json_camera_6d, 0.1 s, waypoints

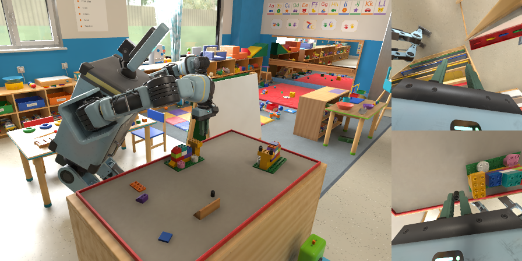R 37 7 1236, -2 92 39, -72 26 -64, 14. L 30 -193 1596, -2 93 38, 97 -8 24, 42. Base. Camera 598, 2 -92 -38
{"right": {"position": [0.037, 0.007, 1.236], "rotation": [0.693, 0.289, -0.660, -0.721, 0.259, -0.643], "gripper": 0.014}, "left": {"position": [0.030, -0.193, 1.596], "rotation": [-0.248, -0.370, 0.896, 0.969, -0.077, 0.236], "gripper": 0.042}, "base": [0.000, 0.000, 0.000]}

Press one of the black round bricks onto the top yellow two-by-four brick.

{"right": {"position": [0.024, 0.015, 1.199], "rotation": [0.697, 0.282, -0.659, -0.717, 0.254, -0.650], "gripper": 0.000}, "left": {"position": [0.030, -0.193, 1.596], "rotation": [-0.253, -0.370, 0.894, 0.967, -0.083, 0.239], "gripper": 0.042}, "base": [0.000, 0.000, 0.000]}
